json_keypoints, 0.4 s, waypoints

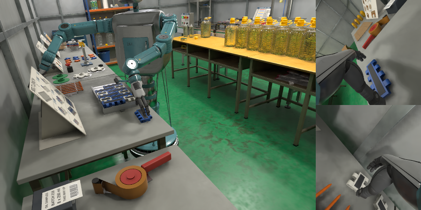R 558 -519 904, 0 0 -100, 82 -57 0, 72, tips 15 3 125, 21 90 125, 4 90 125. L 676 256 893, -4 8 -100, -75 -66 -2, 96, tips 15 26 115, 21 -119 116, 4 -120 117. Base. Camera 1526 683 1365, -84 -33 -43, -33 94 -8
{"right": {"points": [558.2, -519.1, 1023.9, 521.0, -492.9, 903.8, 595.9, -545.5, 904.0], "thumb": [14.9, 3.5, 124.7], "index": [21.2, 90.1, 125.4], "middle": [4.5, 89.9, 125.1]}, "left": {"points": [681.6, 246.9, 1012.6, 633.0, 217.6, 892.0, 719.7, 294.6, 894.2], "thumb": [15.0, 25.8, 115.0], "index": [21.1, -119.0, 116.1], "middle": [3.9, -119.8, 117.3]}, "base": [0.0, 0.0, 0.000]}

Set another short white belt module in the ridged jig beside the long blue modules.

{"right": {"points": [558.7, -517.9, 1013.3, 520.9, -491.6, 893.2, 595.7, -545.8, 893.3], "thumb": [14.8, 3.4, 124.7], "index": [21.1, 90.4, 125.7]}, "left": {"points": [681.1, 246.6, 1012.7, 632.9, 217.6, 891.8, 719.8, 294.4, 894.4], "thumb": [14.4, 25.7, 115.3], "middle": [4.0, -119.9, 117.3]}, "base": [0.0, -0.5, 0.001]}
